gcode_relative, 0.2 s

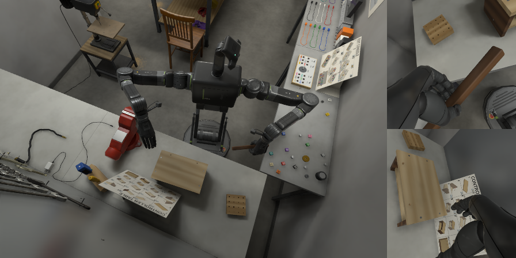R 398 -329 331, 10 -14 -98, 82 57 0, 96, tips 15 -9 124, 21 103 125, 4 103 125, -13 103 121, -28 101 104. L 312 281 186, -36 -22 -90, -93 2 37, 16, tips 16 -32 124, 20 -65 125, 4 -61 125, -12 -58 122, -28 -60 109. Base. Camera 767 -15 1380, -40 -7 -91, -15 99 -1

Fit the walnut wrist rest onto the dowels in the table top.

T1 G91 G1 X0.4 Y-0.1 Z-0.2
T2 G91 G1 X17.6 Y-44.8 Z6.0 A-0.7 B-1.9 C-2.8 S1.5
